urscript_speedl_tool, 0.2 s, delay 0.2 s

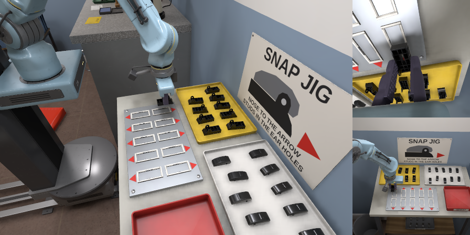R -48 385 525, 1 100 0, -21 0 98, 21. Camera 442, -1 68 74, 100 2 0

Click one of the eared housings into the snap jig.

speedl(in_tool([0.005, -0.001, 0.005, -0.01, -0.01, -0.01]), a=5)
rq_move(255)
